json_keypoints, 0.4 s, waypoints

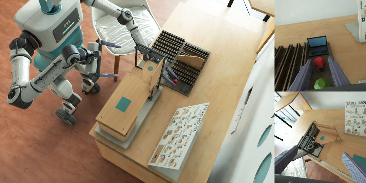R 505 -73 503, 38 64 -66, 34 -77 -54, 128. L 751 263 36, 87 0 -50, 1 -100 1, 45. Base. Camera 905 -622 1457, -21 42 -88, 86 50 3
{"right": {"points": [458.9, -149.8, 582.9, 479.5, -16.1, 543.3, 530.4, -129.3, 463.1]}, "left": {"points": [647.6, 262.4, 96.3, 751.8, 230.4, 36.5, 751.2, 295.3, 35.9]}, "base": [0.0, 0.0, 0.000]}

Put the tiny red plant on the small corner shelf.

{"right": {"points": [459.0, -149.9, 582.8, 479.5, -16.2, 543.2, 530.5, -129.4, 463.0]}, "left": {"points": [647.4, 262.2, 96.0, 751.8, 233.5, 36.5, 751.3, 292.1, 36.2]}, "base": [0.2, 0.1, 0.000]}
